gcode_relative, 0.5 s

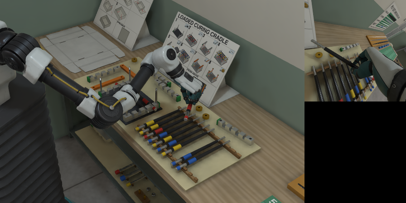R 429 -608 152, 0 0 -100, 25 -97 0, 3, tips 15 34 124, 16 58 125, 7 45 63, -10 42 56, -22 42 51. Base. Camera -809 -1145 1138, 70 40 -59, 50 -87 0

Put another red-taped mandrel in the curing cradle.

G91 G1 X32.5 Y99.2 Z1.8 A-0.1 B0.0 C19.7 S0.0
